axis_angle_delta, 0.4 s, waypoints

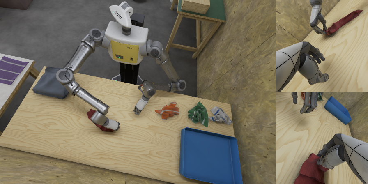R 662 35 51, -1 -6 -100, 12 99 -6, 1, tips 17 40 135, 26 57 136, 6 58 137, -11 51 131. L 485 198 75, 0 0 -100, -93 38 0, 43, tips 14 -21 134, 25 -80 135, 6 -81 135, -11 -81 131. Base. Camera 835 178 1150, -43 -1 -90, -18 98 8

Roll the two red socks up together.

right position: -0.2 -1.6 2.0; rotation: 0.99 -0.13 -0.07 12.8; gripper: 0.0; thumb: 0.7 4.8 -2.8; index: -0.7 -2.7 -1.5; middle: -0.1 -1.8 -1.0; ring: 0.0 0.0 0.1
left position: 0.0 0.0 0.0; rotation: 0.93 -0.21 0.29 0.4; thumb: 0.0 0.0 0.0; index: 0.0 0.0 0.0; middle: 0.0 0.0 0.0; ring: 0.0 0.0 0.0
base: 0.0 0.0 0.0
